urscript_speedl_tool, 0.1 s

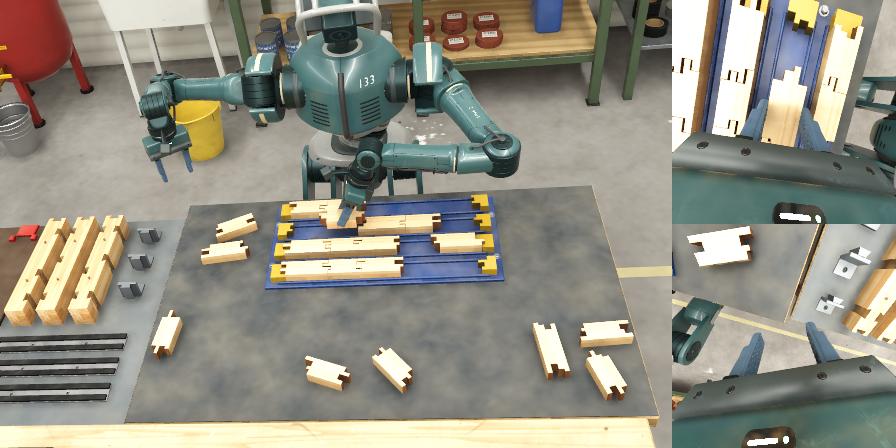R -562 1173 1516, 0 100 -1, -89 -1 -46, 59. L -135 1263 1390, -42 91 2, 6 0 100, 43. Base. Camera 1332, -8 68 73, 99 12 0

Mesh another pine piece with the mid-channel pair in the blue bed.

speedl(in_tool([0.000, 0.000, 0.000, 0.00, 0.00, 0.00]), a=5) # right
rq_move(118) # right
speedl(in_tool([-0.026, -0.003, 0.055, 0.00, 0.00, 0.00]), a=5) # left
rq_move(177) # left
set_base([0.000, 0.000, 0.00])
